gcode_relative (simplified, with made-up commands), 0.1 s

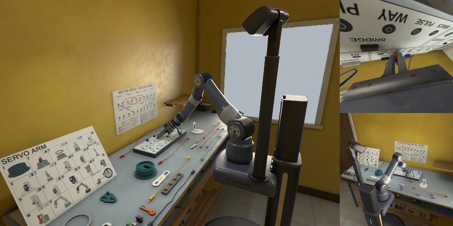R 644 -70 52, 65 44 -62, -56 83 0, 11. Base. Camera -106 1036 606, 49 -83 -27, -87 -50 -3

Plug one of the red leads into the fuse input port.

G91 G1 X-0.4 Y-0.6 Z0.2 A-0.3 B0.2 C-0.5 S25.9
